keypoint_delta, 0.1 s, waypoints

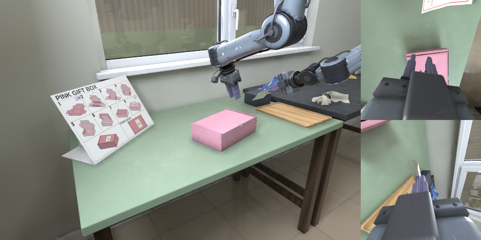R 422 266 1002, -38 46 80, -20 -89 41, 0. L 244 284 991, 31 94 15, 43 0 -90, 28. Base. Camera 446, -2 37 93, 100 6 0

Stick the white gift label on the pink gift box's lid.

R500500501499496502501504498 L500500499500500501499500501 B500499500
